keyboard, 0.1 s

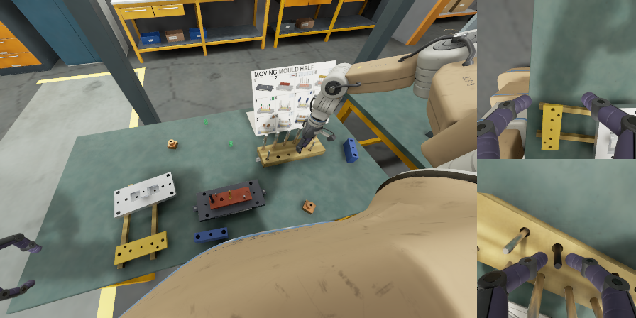R 283 561 441, 0 100 0, -76 0 -65, 20, tips 0 -19 145, 0 18 146. L -493 460 3, 0 100 0, -41 0 91, 59, tips 0 38 146, 0 -38 146. Base. Head -24 56. Camera 632, 0 83 56, 100 0 0

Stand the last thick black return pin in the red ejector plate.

R> x8 thumb 0 2 0 index 0 -3 0 L> x1
